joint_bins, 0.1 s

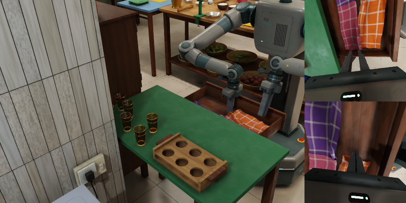R joints 68 20 -97 116 -115 89 8, 440 -35 645, 0 -5 -100, -100 1 0, 2. L joints 80 48 -95 137 56 -87 0, 501 201 772, 34 0 -94, -94 1 -34, 22. Torso joints 588. Base. Camera 1695 837 1648, -53 -67 -52, -76 65 -7

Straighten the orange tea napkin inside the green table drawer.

127 128 128 130 127 129 130 12 128 128 128 128 128 128 128 44 128 128 128 128
